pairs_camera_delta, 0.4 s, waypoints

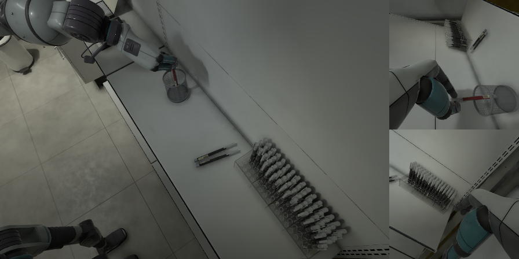R 118 333 390, 7 46 88, 83 -52 20, 119, tips 21 -14 152, 30 130 154, 6 130 155. L -78 -213 741, 56 -11 82, -71 -57 41, 1, tips 22 -43 153, 24 -74 154, 8 -55 88. Camera 731, -7 -46 -88

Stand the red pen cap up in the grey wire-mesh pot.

R: position x=+0 y=+0 z=+1 rotation rx=+0.0 ry=+0.0 rz=+0.0 | L: position x=+3 y=+17 z=+32 rotation rx=+0.1 ry=-0.1 rz=+0.1 grip=-1 thumb thumb_x=+0 thumb_y=-2 thumb_z=-1 index index_x=+0 index_y=+2 index_z=+0 middle middle_x=+0 middle_y=+0 middle_z=+1
